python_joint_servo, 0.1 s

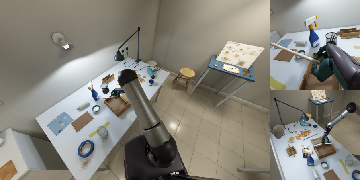R joints -19 62 -21 87 -83 -67 102, 563 238 139, -40 62 -68, 84 55 0, 0, tips 17 36 106, 19 56 107, 6 45 63, -10 43 55, -22 42 51. Torso joints 726. Base. Camera 19 138 848, 64 -14 -76, -21 -98 0
arm.servo_j([-0.337, 1.079, -0.372, 1.517, -1.440, -1.176, 1.778])
arm.gripper.move(0.000)
arm.move_thumb(0.017, 0.036, 0.106)
arm.move_index(0.019, 0.056, 0.107)
arm.move_middle(0.006, 0.045, 0.063)
arm.move_ring(-0.010, 0.043, 0.055)
arm.move_little(-0.022, 0.042, 0.051)
torso.move(0.726)
base.move(0.000, 0.000, 0.000)

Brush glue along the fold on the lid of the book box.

arm.servo_j([-0.326, 1.049, -0.376, 1.606, -1.439, -1.196, 1.714])
arm.gripper.move(0.001)
arm.move_thumb(0.020, 0.050, 0.099)
arm.move_index(0.022, 0.043, 0.097)
arm.move_ring(-0.011, 0.043, 0.055)
arm.move_little(-0.022, 0.042, 0.050)
